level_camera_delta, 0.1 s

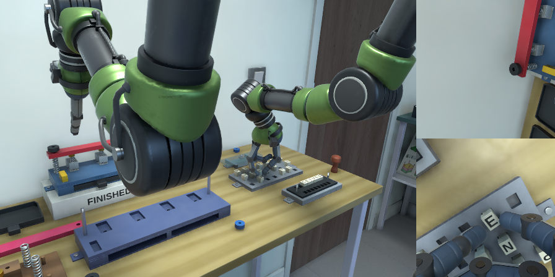R 172 424 905, -6 100 -4, -99 -6 -16, 0, tips 0 -8 145, 12 21 146, -12 -22 98. L -312 168 723, -48 55 68, 32 83 -45, 126, tips 0 75 145, 12 -74 147, -12 -74 147. Base. Camera 471, 1 34 94, 100 -2 0

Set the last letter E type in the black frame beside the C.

R500503500500496500500t500500500i500500500m500500500 L500500500 B500500500
